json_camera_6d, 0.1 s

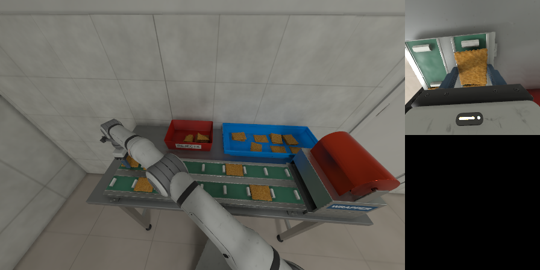R -387 136 737, 1 73 69, 7 -69 72, 69. Base. Head 29 44. Camera 686, 0 -72 -69
{"arm": {"position": [-0.387, 0.136, 0.737], "rotation": [-0.997, -0.047, 0.057, 0.073, -0.686, 0.724], "gripper": 0.069}, "base": [0.000, 0.000, 0.000], "head": [0.514, 0.761]}

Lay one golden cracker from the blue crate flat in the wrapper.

{"arm": {"position": [-0.386, 0.144, 0.746], "rotation": [-0.997, -0.052, 0.063, 0.082, -0.685, 0.724], "gripper": 0.067}, "base": [0.000, 0.000, 0.000], "head": [0.514, 0.761]}
